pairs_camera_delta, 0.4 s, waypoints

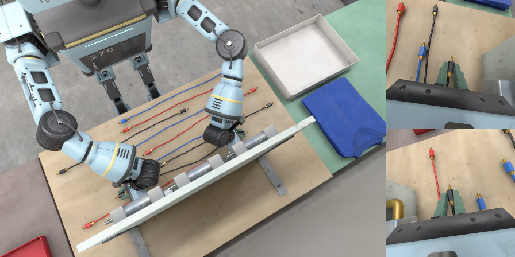R -274 258 923, -61 52 60, -46 -85 26, 15. L 206 23 1012, 60 -2 80, 39 88 -27, 15. Base. Camera 1853, 3 -30 -95

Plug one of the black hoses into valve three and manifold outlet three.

R: position x=+8 y=-48 z=-92 rotation rx=-0.4 ry=-3.9 rz=-23.8 grip=-15 | L: position x=-32 y=-34 z=-109 rotation rx=-3.8 ry=+5.7 rz=+22.6 grip=-15 | base forward=+0 left=+0 turn_left=+0.0
